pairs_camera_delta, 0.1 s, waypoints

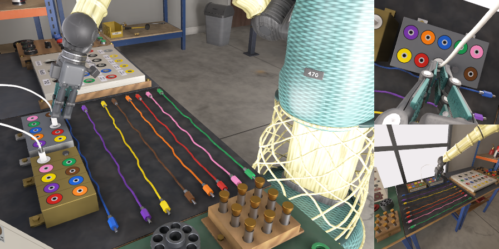R -351 -38 923, -33 90 30, -47 -43 77, 8. Base. Camera 531, 0 -86 -51

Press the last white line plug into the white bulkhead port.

position x=-1 y=+7 z=+5 rotation rx=+0.4 ry=+0.4 rz=-0.6 grip=-8 | base forward=+0 left=+0 turn_left=+0.0
